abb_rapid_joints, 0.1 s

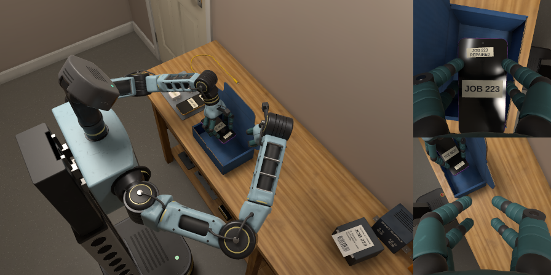R joints 88 60 -63 100 -75 89 -112, 504 -208 309, 19 43 -88, 91 -42 0, 26, tips 19 -21 131, 19 21 131, -19 21 131, -19 -21 131. L joints 53 21 -51 96 -115 93 -114, 488 6 125, 6 -37 -93, -99 -15 0, 50, tips 19 34 131, 19 -33 131, -19 -40 131, -19 41 131. Torso joints 701. Base. Camera 26 -693 1252, 28 50 -82, 85 -53 -3
T_ROB_R: MoveAbsJ [88.0,59.8,-63.3,100.1,-75.1,88.7,-112.2], vmax, fine, tool0;
T_ROB_R: g_MoveTo 25.9;
T_ROB_R: Set_thumb [18.6,-21.1,131.2];
T_ROB_R: Set_index [18.6,20.9,131.2];
T_ROB_R: Set_middle [-18.6,20.9,131.2];
T_ROB_R: Set_ring [-18.6,-20.9,131.2];
T_ROB_L: MoveAbsJ [53.2,20.9,-51.0,95.9,-115.2,92.7,-113.8], vmax, fine, tool0;
T_ROB_L: g_MoveTo 50.2;
T_ROB_L: Set_thumb [18.7,33.9,130.6];
T_ROB_L: Set_index [18.6,-32.6,131.0];
T_ROB_L: Set_middle [-18.6,-40.4,131.4];
T_ROB_L: Set_ring [-18.6,41.4,131.1];
Set_torso [701.5];
Set_base [0.0,0.0,0.0];

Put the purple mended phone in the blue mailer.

T_ROB_R: MoveAbsJ [87.9,59.8,-63.3,100.1,-75.1,88.6,-112.2], vmax, fine, tool0;
T_ROB_R: g_MoveTo 26.1;
T_ROB_R: Set_thumb [18.6,-21.4,131.3];
T_ROB_R: Set_index [18.6,21.6,131.4];
T_ROB_R: Set_middle [-18.6,21.6,131.4];
T_ROB_R: Set_ring [-18.6,-21.5,131.4];
T_ROB_L: MoveAbsJ [54.3,18.3,-52.3,93.4,-115.3,91.8,-115.6], vmax, fine, tool0;
T_ROB_L: g_MoveTo 35.3;
T_ROB_L: Set_thumb [18.6,20.2,128.3];
T_ROB_L: Set_index [18.6,-8.6,124.9];
T_ROB_L: Set_middle [-18.6,-8.9,125.2];
T_ROB_L: Set_ring [-18.6,9.1,124.9];
